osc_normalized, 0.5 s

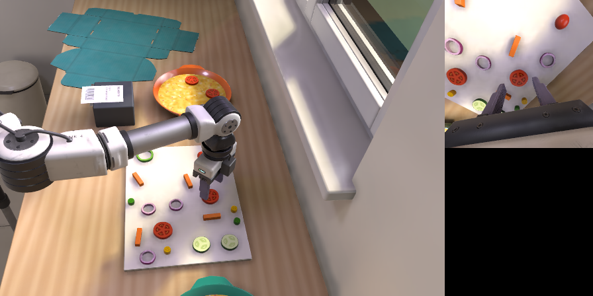R 841 -72 57, -1 0 -100, 50 86 0, 55. Base. Camera 802 -685 815, 6 70 -71, 100 1 10

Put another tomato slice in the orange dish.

[0.000, -0.003, -0.167, 0.000, 0.000, 0.000, -0.01, 0.000, 0.000, 0.000]
